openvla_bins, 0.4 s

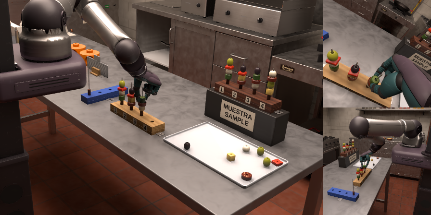R -67 -36 1433, -18 82 54, 75 -24 61, 9, tips 15 30 125, 16 62 126, 7 45 63, -10 42 56, -22 42 51. Base. Camera 657, 5 -91 -41

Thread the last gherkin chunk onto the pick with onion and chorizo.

134 127 120 128 128 128 38 127 117 130 127 139 131 128 128 128 128 128 128 128 128 128 128 128 128
